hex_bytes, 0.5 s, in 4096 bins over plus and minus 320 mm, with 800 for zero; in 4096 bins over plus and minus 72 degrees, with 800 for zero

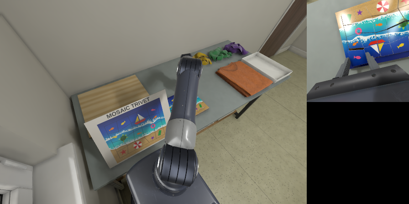R 255 731 673, 20 93 -31, -85 0 -53, 49. Base. Head -29 53. Camera 1590, 0 80 60, 100 0 0

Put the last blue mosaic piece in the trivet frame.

8087F58287F98068269B6800800800800800
